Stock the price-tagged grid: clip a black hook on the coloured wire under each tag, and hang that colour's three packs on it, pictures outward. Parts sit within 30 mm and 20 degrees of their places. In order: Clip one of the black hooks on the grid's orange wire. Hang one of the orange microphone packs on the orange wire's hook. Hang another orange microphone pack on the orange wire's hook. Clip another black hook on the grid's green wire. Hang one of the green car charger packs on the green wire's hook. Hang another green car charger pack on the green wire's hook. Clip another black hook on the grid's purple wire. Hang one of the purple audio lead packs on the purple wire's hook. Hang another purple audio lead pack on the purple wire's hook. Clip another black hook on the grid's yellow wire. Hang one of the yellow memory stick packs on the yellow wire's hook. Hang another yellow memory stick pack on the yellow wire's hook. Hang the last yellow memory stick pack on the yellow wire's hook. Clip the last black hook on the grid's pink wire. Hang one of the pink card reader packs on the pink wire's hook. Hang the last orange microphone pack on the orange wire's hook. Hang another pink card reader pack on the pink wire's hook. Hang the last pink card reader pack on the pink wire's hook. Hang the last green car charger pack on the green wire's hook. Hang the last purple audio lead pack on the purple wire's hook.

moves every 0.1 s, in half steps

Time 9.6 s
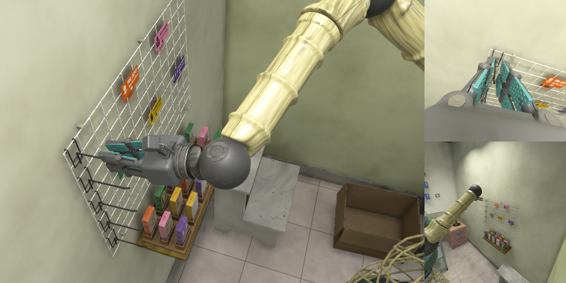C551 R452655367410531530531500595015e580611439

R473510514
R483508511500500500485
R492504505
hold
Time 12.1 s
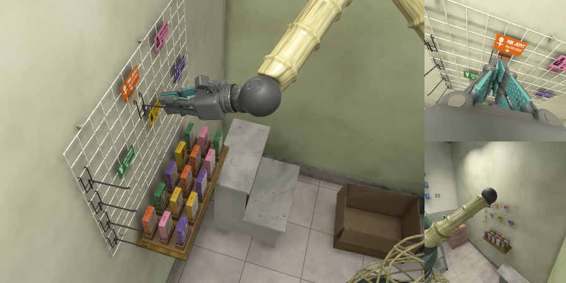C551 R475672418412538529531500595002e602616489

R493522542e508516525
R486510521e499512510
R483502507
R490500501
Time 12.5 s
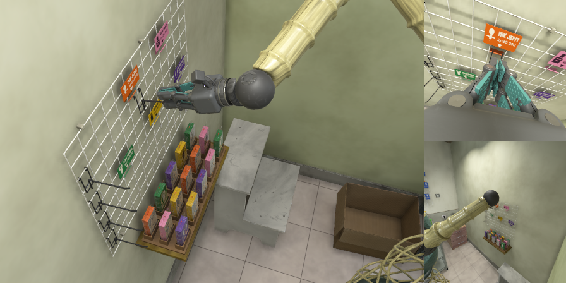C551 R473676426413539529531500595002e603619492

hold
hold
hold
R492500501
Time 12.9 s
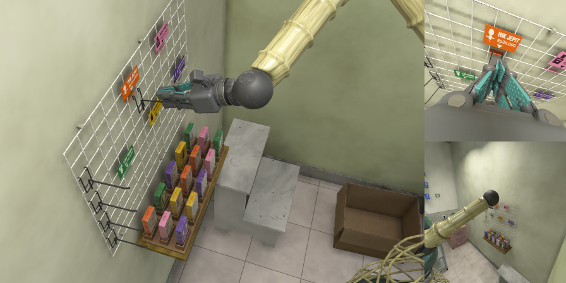C551 R472676427413539529531500595002e603619492

R482500505
R480502504502500502500
R482504503
R492510501
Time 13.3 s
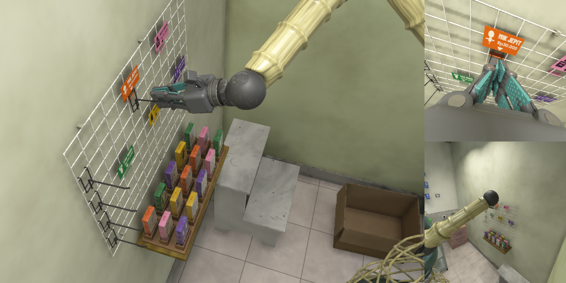C551 R468677428412538529531499595003e601619491

R498516502
R498520500500500502500
R498518500502500504500
R500514500502500504500
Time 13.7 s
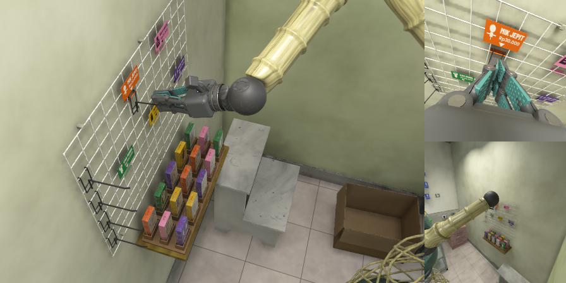C551 R469680428411536529531499595003e600621491

R500510500
R502508500502500504500
R504506498502500506500
hold
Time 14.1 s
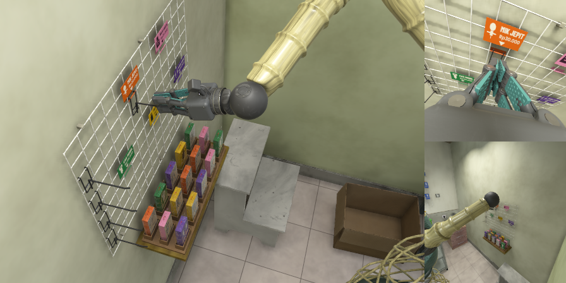C551 R469681428410532529531500595003e599622491

hold
R500500498500500500500 B500500500
hold
hold
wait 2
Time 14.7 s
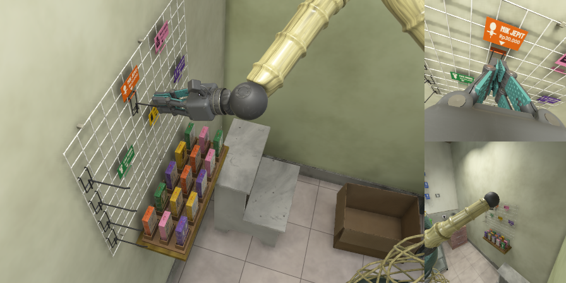C551 R469682427410532529531500595002e599622491

R500498500500500500514
R500498500
hold
hold
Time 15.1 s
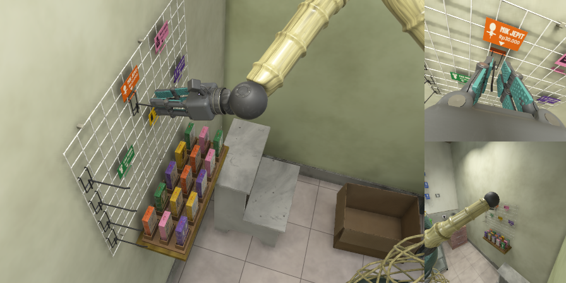C551 R469681428410532529531500595020e599622491

R506498496500500500518
R521496492
R539494487498502498500
R559498485490504495500
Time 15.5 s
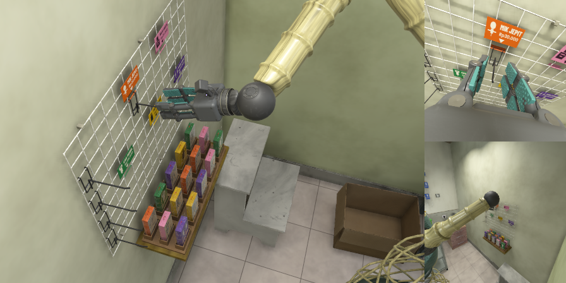C551 R475681426411534530532501595038e601621492

R569516485477508490500e522504526
R563556495461516483500e511528535
R547594510452522478500e501548538
R529614520448526474500e493560538
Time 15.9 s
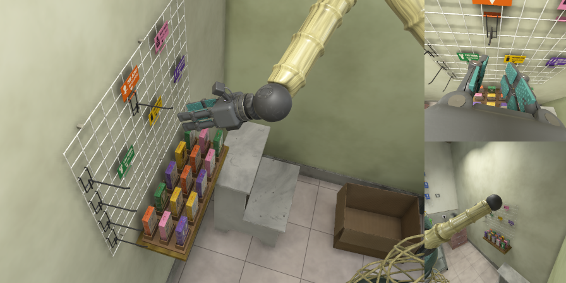C551 R487692425418550528542521588038e604626499

R514622527446530472500e487566533
R506622531448536472500e484568529
R500622530450538472500
R494620532454540472500
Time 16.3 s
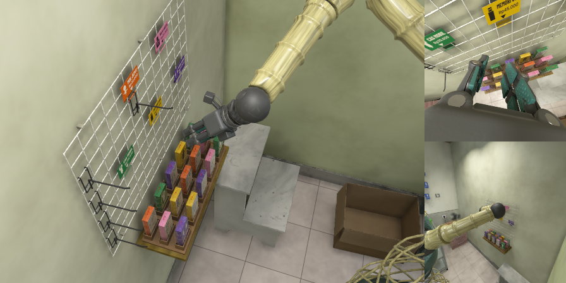C551 R488722433441578521572540556038e600640505

R491620535458542471500
R487616535460544469500e474566504
R485616535464546469500e468572498
R483616535468548467500e463572489
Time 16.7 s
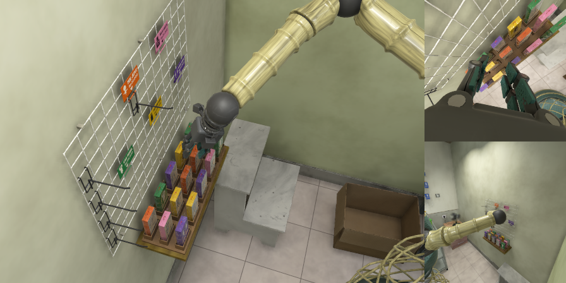C551 R486749441467594512594531516038e594655505

R479614534472548468500e461570483
R477608534476548468500e458570475
R477598532480546468500
R476578526488536475500
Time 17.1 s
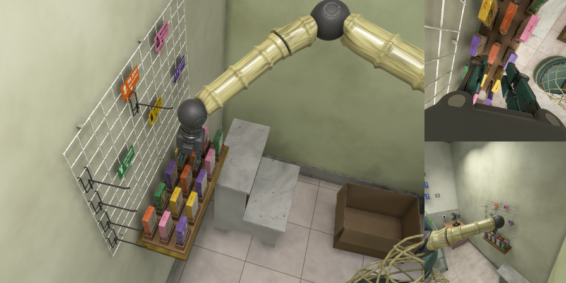C551 R480772448495600502597506477038e585671500

R476554520493526483500
R481530511497514492500
R488512505
R494502502
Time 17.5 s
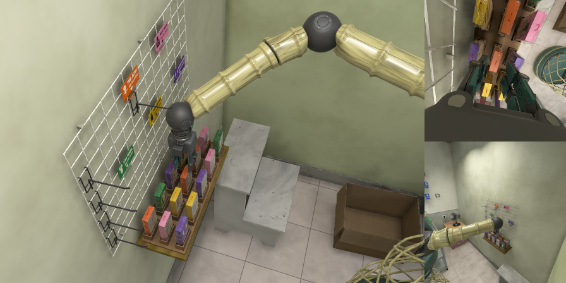C551 R477778451501600500595499468038e580678495

hold
R500500500500500500500
hold
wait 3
R502498498
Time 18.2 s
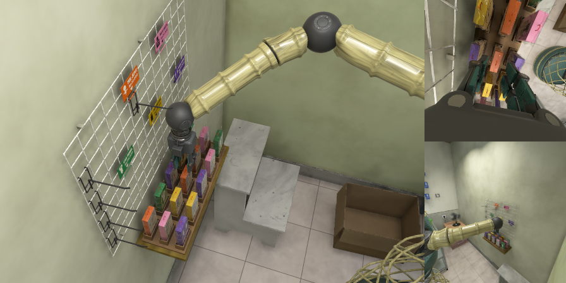C551 R476778451501600500595499469038e579678495

hold
hold
R502524500502500500488
R502546500
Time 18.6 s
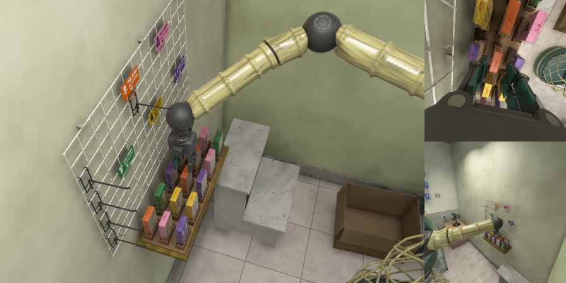C551 R477780451500600500595500469035e579678494

R502544500
R500524500500500500474
R502510498
hold
